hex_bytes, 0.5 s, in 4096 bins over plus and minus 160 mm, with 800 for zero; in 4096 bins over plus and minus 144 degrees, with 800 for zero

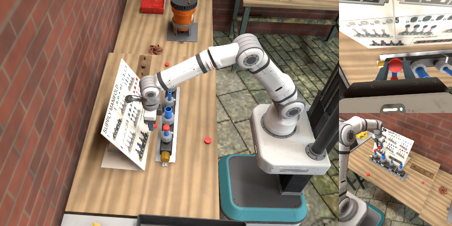R -66 1112 835, 1 100 0, 6 0 100, 38. Base. Camera 1276, 1 78 63, 100 -1 0

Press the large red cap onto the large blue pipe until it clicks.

59EBF96DF800800800BEE800800800
